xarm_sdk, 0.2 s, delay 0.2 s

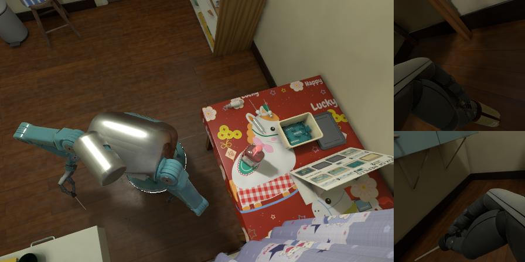R 398 -343 513, 58 58 -57, 71 -71 0, 4, tips 15 36 124, 22 54 126, 3 55 125. L 198 311 265, -1 -9 -100, 0 -100 9, 12, tips 16 -30 124, 21 -56 126, 4 -58 124. Base. Camera 400 402 2061, -37 -9 -93, -30 95 3
right.set_servo_cartesian([397.7, -342.5, 512.9, 179.9, -55.2, 45.0])
right.set_gripper_position(35)
right.move_thumb(15.5, 35.8, 123.8)
right.move_index(21.6, 54.3, 125.9)
right.move_middle(3.5, 55.2, 124.8)
left.set_servo_cartesian([198.3, 310.9, 265.1, 174.8, 0.3, -0.2])
left.set_gripper_position(102)
left.move_thumb(15.8, -30.5, 123.9)
left.move_index(21.1, -56.3, 125.7)
left.move_middle(4.1, -57.7, 124.2)
base.move(0.0, 0.0, 0.0)

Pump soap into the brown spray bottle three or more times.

right.set_servo_cartesian([398.1, -343.1, 558.0, 179.4, -55.4, 45.4])
right.set_gripper_position(0)
right.move_thumb(15.1, 48.7, 119.2)
right.move_index(20.5, 45.9, 122.8)
right.move_middle(4.7, 47.6, 121.2)
left.set_servo_cartesian([200.5, 310.8, 308.5, 174.7, 0.4, -0.3])
left.set_gripper_position(2)
left.move_thumb(16.6, -36.8, 122.6)
left.move_index(20.8, -51.0, 123.9)
left.move_middle(4.4, -55.9, 123.4)
